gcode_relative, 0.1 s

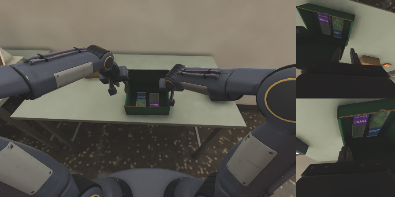R 525 -106 956, 53 -1 -85, 4 100 1, 2. L 505 128 1017, 43 -12 -89, -5 99 -16, 30. Base. Head 0 50. Camera 49 0 1449, 64 0 -77, 0 -100 0

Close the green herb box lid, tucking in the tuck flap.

T1 G91 G1 X0.0 Y0.0 Z0.0 A0.0 B0.0 C0.0 S0.0
T2 G91 G1 X0.7 Y4.4 Z2.4 A-3.1 B2.5 C0.7 S30.2
